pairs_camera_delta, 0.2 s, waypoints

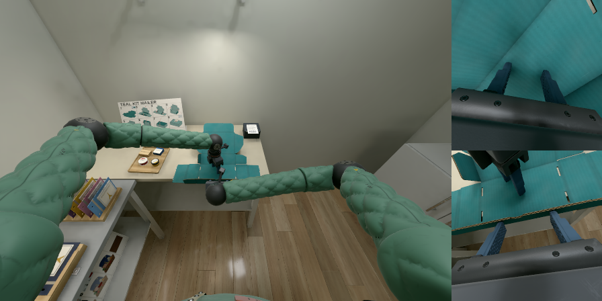R -38 169 828, -1 -2 100, 100 1 1, 80. L -60 110 956, 0 74 68, 50 59 -64, 54. Base. Head 0 42. Camera 1542, 0 -74 -68

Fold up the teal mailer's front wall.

R: position x=+24 y=+6 z=-16 rotation rx=-8.6 ry=-7.4 rz=+3.0 grip=-36 | L: position x=-1 y=+7 z=+4 rotation rx=-0.1 ry=-0.4 rz=-0.4 grip=+1 | base forward=+0 left=+0 turn_left=+0.0 | head pan=+0.1 tilt=+0.0
